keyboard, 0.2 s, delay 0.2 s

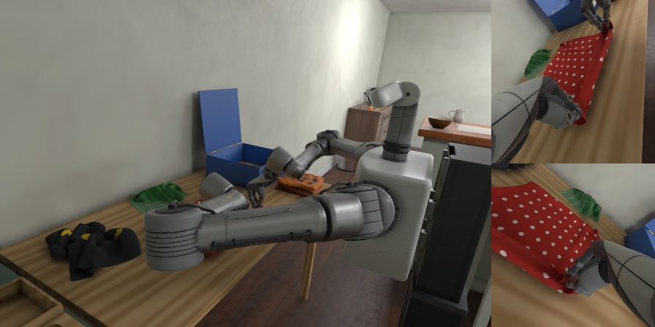R 87 572 1209, 15 98 -9, -82 17 54, 0, tips 17 43 135, 26 55 136, 5 51 135, -11 51 131. L -68 571 936, 3 99 -11, 29 -12 -95, 0, tips 19 -51 133, 28 -55 136, 5 -53 136, -11 -52 131. Base. Camera 1426, 2 31 95, 100 -7 0

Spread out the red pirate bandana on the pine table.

R> d17 f9 s9 k1 q4 l2 L> d17 f8 s10 k2 l1
